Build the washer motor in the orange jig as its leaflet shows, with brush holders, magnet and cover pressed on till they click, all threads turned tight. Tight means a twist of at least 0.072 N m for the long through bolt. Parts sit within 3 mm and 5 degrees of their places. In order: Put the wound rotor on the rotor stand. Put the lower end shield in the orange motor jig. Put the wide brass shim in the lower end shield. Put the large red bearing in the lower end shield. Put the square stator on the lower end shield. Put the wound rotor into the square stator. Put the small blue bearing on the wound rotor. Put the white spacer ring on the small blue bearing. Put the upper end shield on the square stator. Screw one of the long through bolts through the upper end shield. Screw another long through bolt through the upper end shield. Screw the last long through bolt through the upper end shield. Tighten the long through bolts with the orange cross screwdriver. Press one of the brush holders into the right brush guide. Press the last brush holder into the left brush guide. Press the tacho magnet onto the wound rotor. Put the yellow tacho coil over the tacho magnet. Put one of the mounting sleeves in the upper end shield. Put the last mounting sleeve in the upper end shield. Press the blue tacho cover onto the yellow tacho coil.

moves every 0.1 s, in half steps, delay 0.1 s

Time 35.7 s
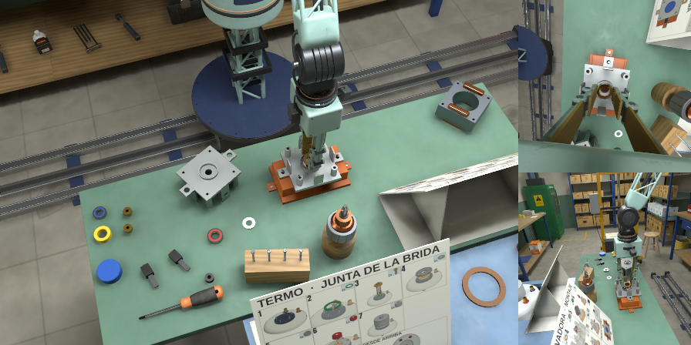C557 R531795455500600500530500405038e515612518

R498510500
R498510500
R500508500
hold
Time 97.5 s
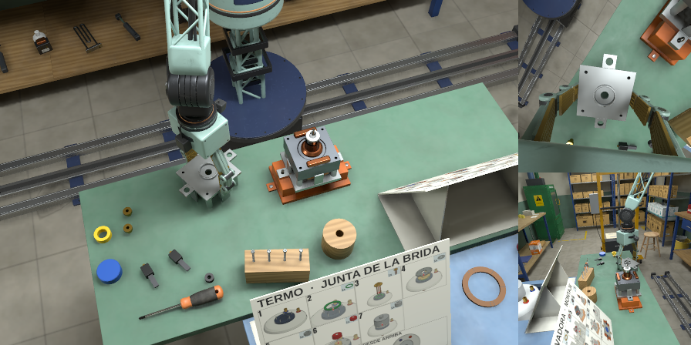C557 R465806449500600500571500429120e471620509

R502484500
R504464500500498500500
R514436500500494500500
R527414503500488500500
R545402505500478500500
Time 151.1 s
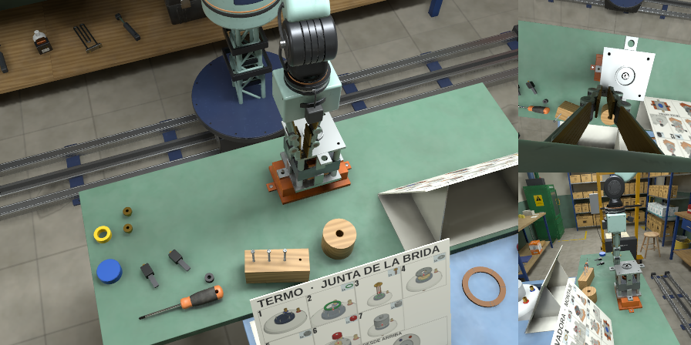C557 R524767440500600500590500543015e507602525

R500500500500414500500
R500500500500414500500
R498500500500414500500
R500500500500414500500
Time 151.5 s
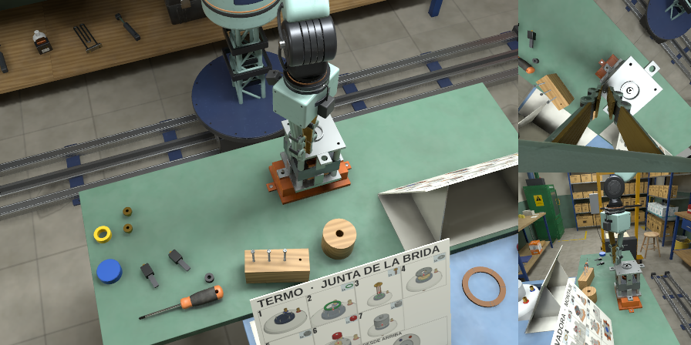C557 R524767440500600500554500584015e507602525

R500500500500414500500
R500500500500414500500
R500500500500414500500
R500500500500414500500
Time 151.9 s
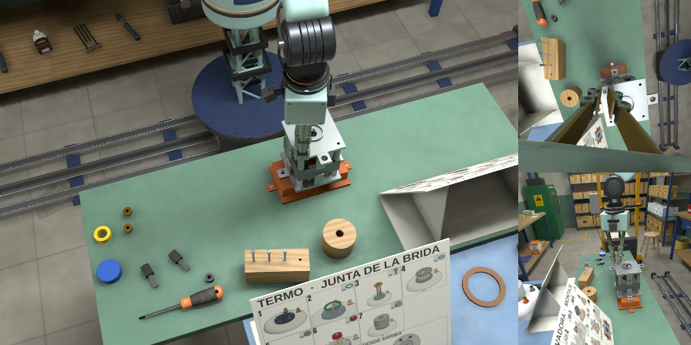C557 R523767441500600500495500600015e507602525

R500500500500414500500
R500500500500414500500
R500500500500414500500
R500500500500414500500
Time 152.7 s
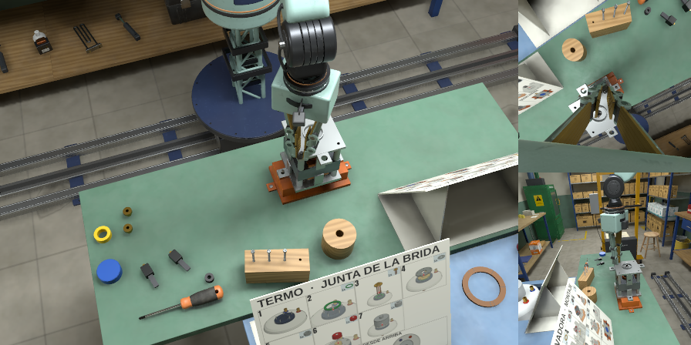C557 R524767441500600500404500527015e507602525

R500500500500470500500
hold
R500500500500500500500
hold
R500500500500500500485
hold
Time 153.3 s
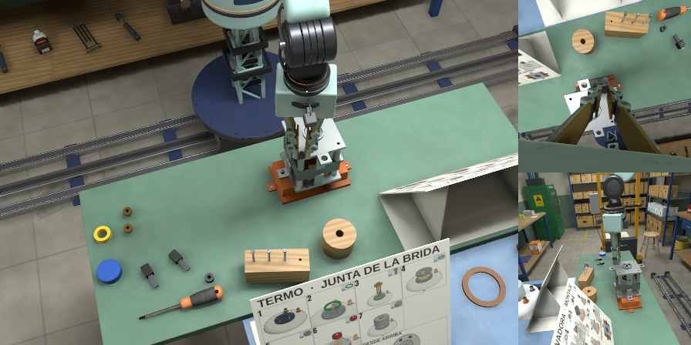C557 R524767441500600501400500506015e507602525

hold
hold
hold
R500500500500522500500
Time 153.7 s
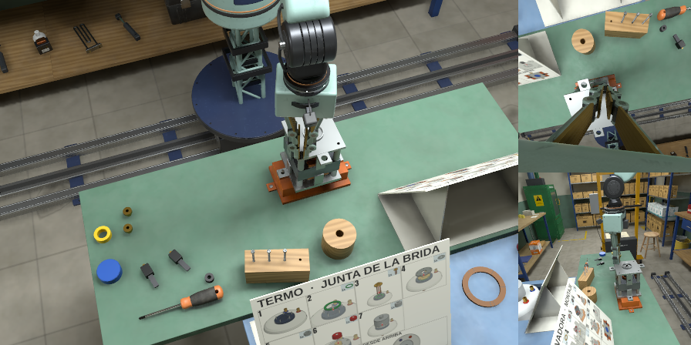C557 R523767441500600500400500506008e507602525

R500500500500556500500
R500500500500580500500
R500500500500586500500
R500500500500586500500
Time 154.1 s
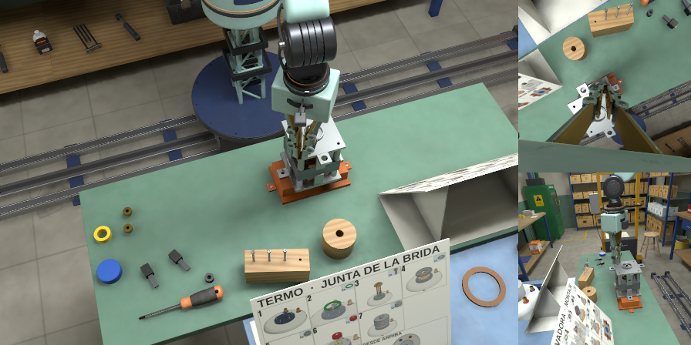C557 R523767441500600501408500539008e507602525

R500500500500586500500
R500500500500586500500
R500500500500586500500
R500500500500586500500
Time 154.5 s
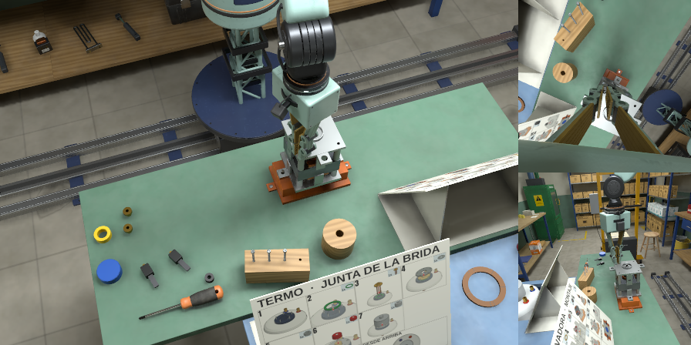C557 R523767441500600500447500585008e507602525

R500500500500586500500
R500500500500586500500
R500500500500586500500
R500500500500586500500
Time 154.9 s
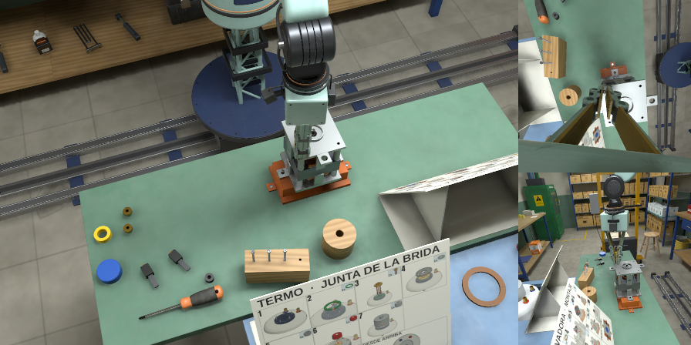C557 R523767441500600500515500599008e507602525

R500500500500586500500
R500500500500586500500
R500500500500586500500
R500500500500586500500
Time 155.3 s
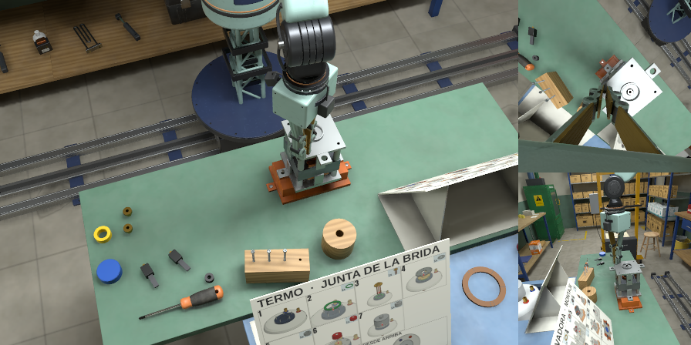C557 R523767441500600500564500577008e507602525

R500500500500586500500
R500500500500586500500
R500500500500586500500
R500500500500586500500
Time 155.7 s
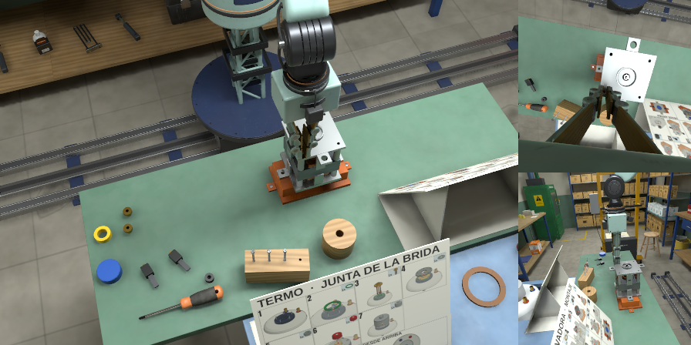C557 R523767441500600500598500518008e507602525

R502500500500586500500
R502500500500586500500
R500500500500586500500
R500500500500586500500
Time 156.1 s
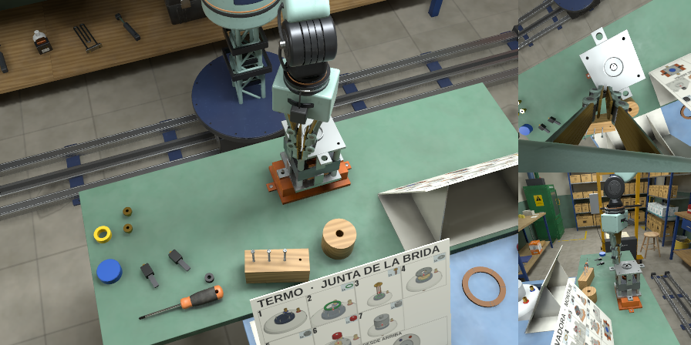C557 R523767441500600500593500464008e507602525

R500498500500586500500
R502498500500586500500
R502498500500586498500
R502498500500586498500
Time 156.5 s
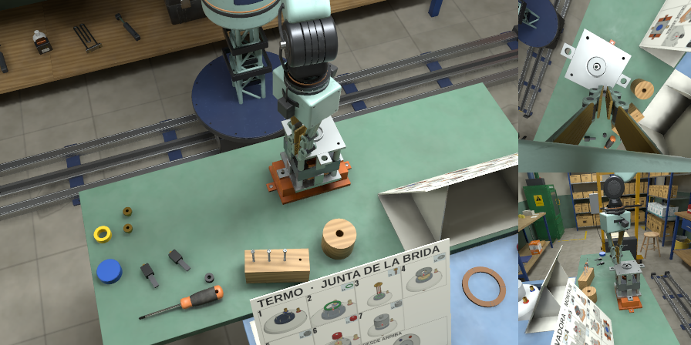C557 R523767441499600500555500416008e507602525

R500498500500586500500
R502498500500586500500
R502498500500586500500
R502500500498586498500
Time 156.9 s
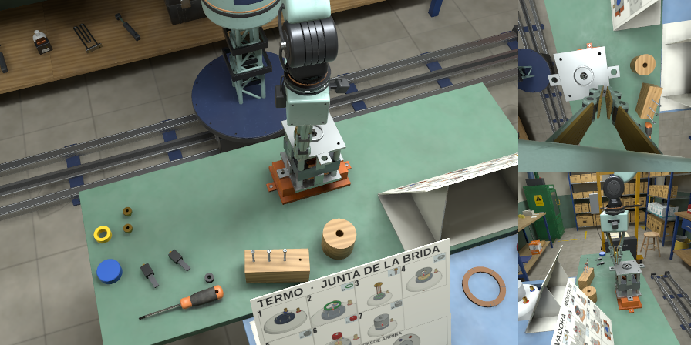C557 R523767441499600500496500400008e507602525

R502498500498586498500
R502498500500586500500
R502498500502586500500
R502498500500586500500
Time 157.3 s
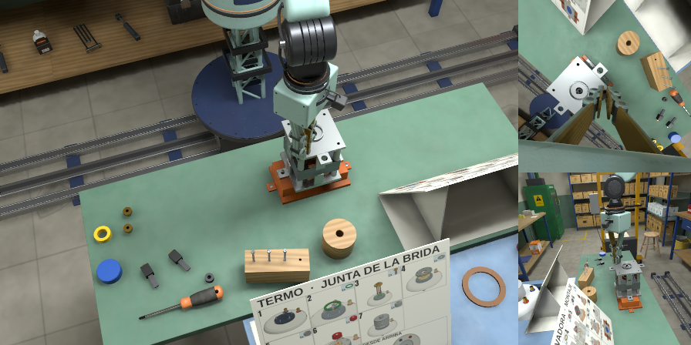C557 R523767441500600500438500421008e507602525

R500500500498578498500
R502500500498548498500
hold
hold
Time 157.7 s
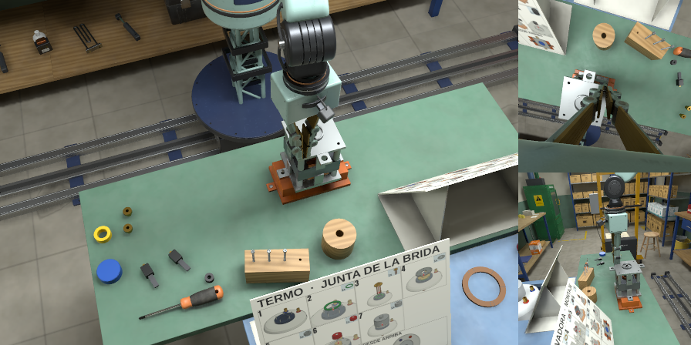C557 R523767441500600500408500462008e507602525

R500500500500500500500
hold
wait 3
R500500500500500500510
R500500500500500500507
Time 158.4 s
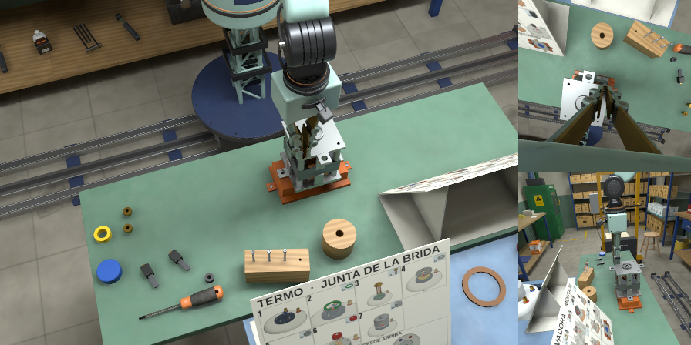C557 R523767441500600500407500463007e507602525

hold
hold
hold
hold
R500500500500484500500
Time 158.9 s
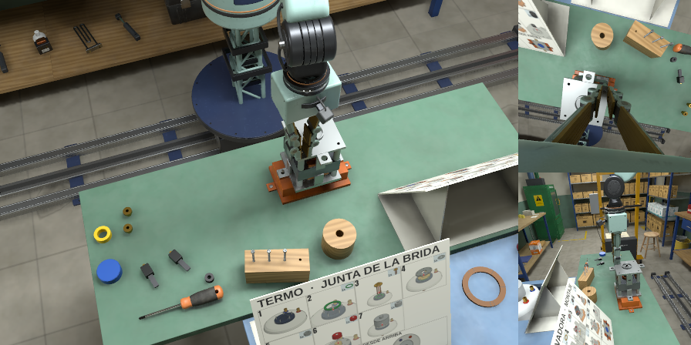C557 R523767441500600500407500463015e507602525

R502500500500452500500
R502500500500428500500
R502500500500416500500
R500500500500414500500
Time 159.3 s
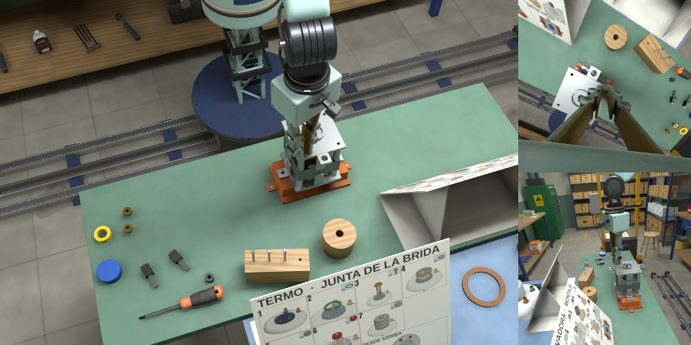C557 R524767441500600500432500427015e507602525

R500500500500414500500
R500500500500414500500
R500500500500412500500
R500500500500414500500
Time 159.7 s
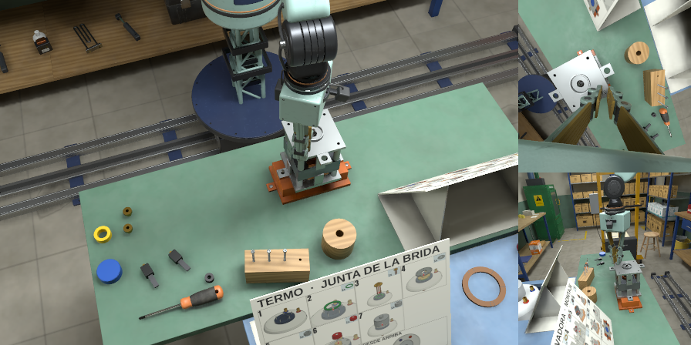C557 R524767441500600500480500402015e507602525

R500500500500414500500
R500500500500414500500
R500500500500414500500
R500500500500414500500
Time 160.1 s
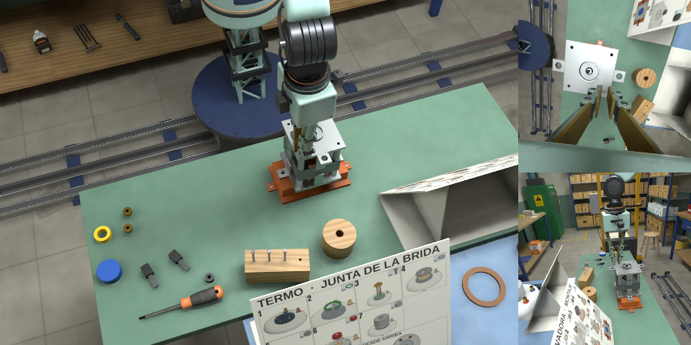C557 R524767441500600500541500409015e507602525

R500500500500414500500
R500500500500414500500
R498500500500414500500
R498500500500414500500
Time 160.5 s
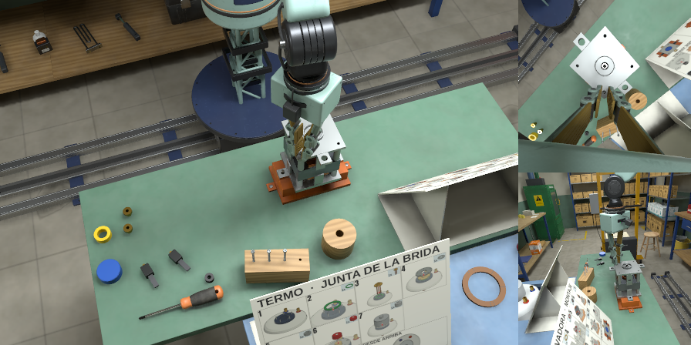C557 R524767441500600500586500450015e507602525

R500500500500414500500
R500500500500414500500
R500500500500414500500
R500500500500414500500
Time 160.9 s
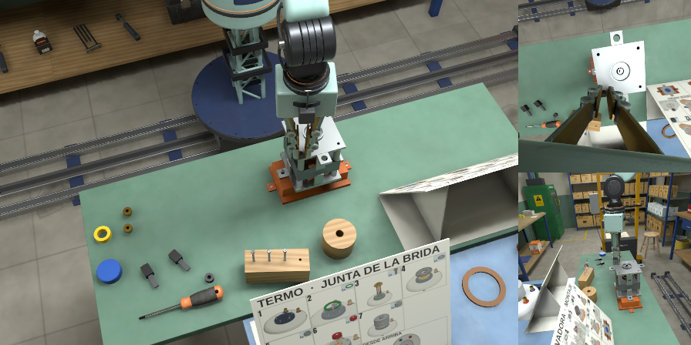C557 R524767441500600500600500510015e507602525

R500500500500414500500
R500500500500414500500
R500500500500414500500
R500500500500414500500
